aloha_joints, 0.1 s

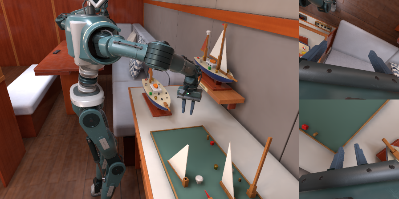R joints 100 69 -123 106 87 -66 -11, 408 -365 120, 0 1 -100, -73 68 0, 28. L joints 89 122 -60 130 -69 111 -168, 174 458 360, 1 -1 -100, 0 100 -1, 110. Torso joints 483. Base. Camera -106 -1139 629, 33 83 -44, 93 -36 2
[1.557, 2.136, -1.044, 2.277, -1.202, 1.941, -2.926, 1.00, 1.738, 1.210, -2.138, 1.851, 1.518, -1.157, -0.190, 0.26, 0.483, 0.000, 0.000, 0.000]

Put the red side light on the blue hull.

[1.556, 2.135, -1.042, 2.276, -1.201, 1.943, -2.925, 1.00, 1.691, 1.209, -2.138, 1.680, 1.570, -1.111, -0.077, 0.26, 0.483, 0.000, 0.000, 0.000]
